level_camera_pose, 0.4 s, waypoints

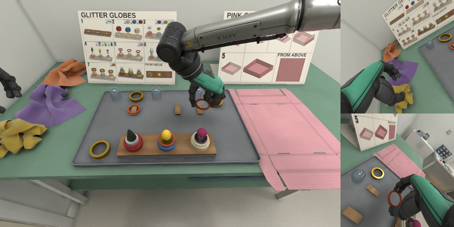R 106 313 335, 0 100 0, 99 0 13, 42, tips 15 17 124, 24 74 125, 6 74 125, -10 42 56, -22 42 51. L -401 234 259, 0 100 0, 17 0 -98, 39, tips 15 -19 124, 24 -74 125, 6 -74 126, -10 -41 65, -21 -39 59. Base. Head 0 35. Camera 416, 0 74 68, 100 0 0
R527578334500600500599500513042t500500500i500500500m500500500r500500500l500500500 L400559315500600500517500402039t500500500i500500500m500500500r500500500l500500500 B500500500 E500500

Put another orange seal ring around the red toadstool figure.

R523574311502600498578500563027t500512498i500495499m500494498r499499501l501499501 Li500501500l500500499 E499500
